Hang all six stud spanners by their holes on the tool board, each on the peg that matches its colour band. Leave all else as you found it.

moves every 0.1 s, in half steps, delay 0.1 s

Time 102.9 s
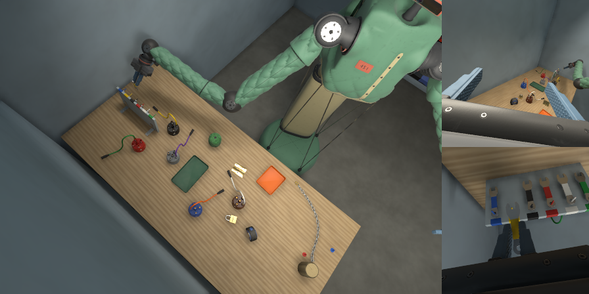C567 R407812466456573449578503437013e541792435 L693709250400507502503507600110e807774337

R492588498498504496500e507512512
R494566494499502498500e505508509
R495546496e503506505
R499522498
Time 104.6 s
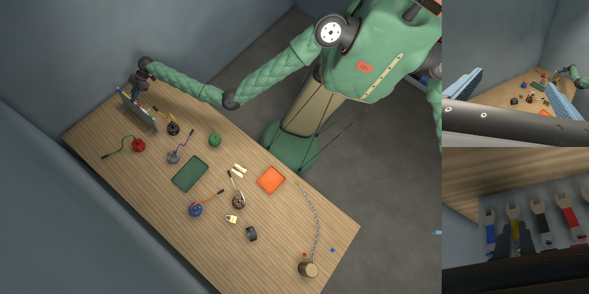C567 R399833458456574449576500435013e540792439 L693710250400507503503506600110e807774337

hold
R503496501500500500520
hold
hold
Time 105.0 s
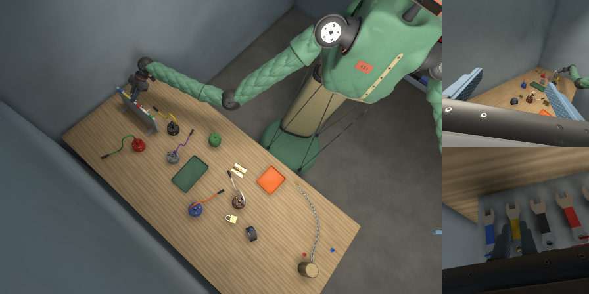C567 R399833457456574449576500435028e540792439 L693710250400507503503506600110e807774337

hold
R504492503
R514482513e502498492
R526466527e506502490
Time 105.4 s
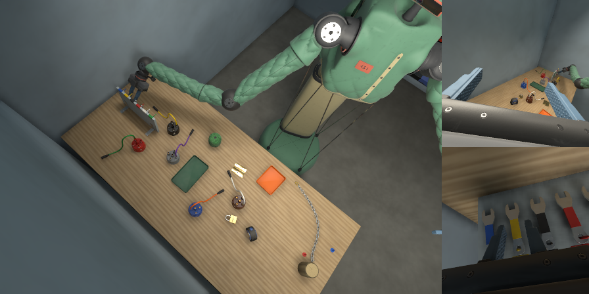C567 R399833458456574449576500435033e540792439 L693710250400507503503506600110e807774337

R536448542498500501500e510506490
R543430552497500504500e510508493
R542406550496500505500e504500491
R539390543494500506500e496490488
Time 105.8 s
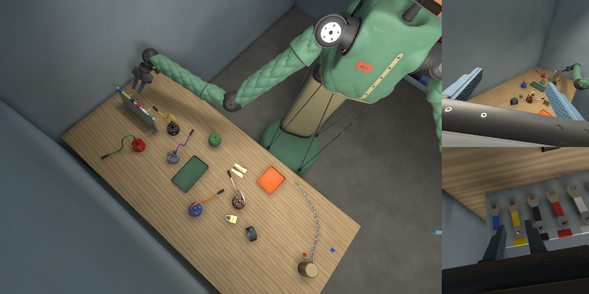C567 R406822466455572448575500434033e542793437 L693710250400507503503506600110e807774337

R530390536e488484490
R524406528495498503500e487484493
R518426520e486486496
R515446515
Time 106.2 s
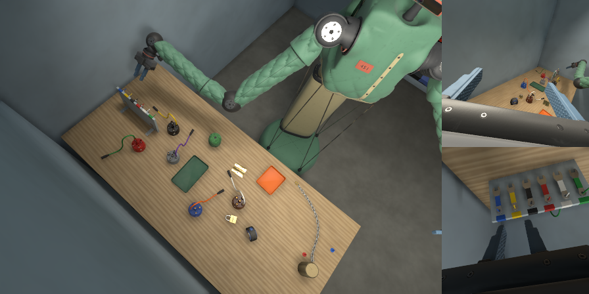C567 R412802472453569445576500435033e540791436 L693710250400507503503506600110e807774337

R509470509
R505488504
hold
hold
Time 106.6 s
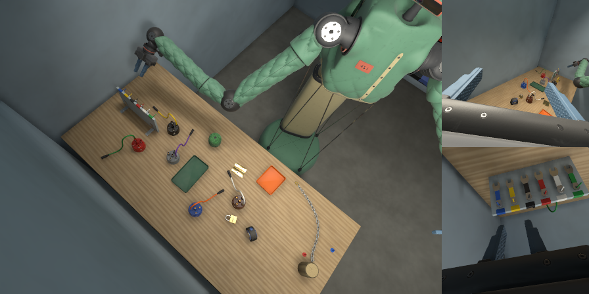C567 R413797474453569445576500435033e539790436 L693710250400507503503506600110e807774337

hold
hold
hold
hold
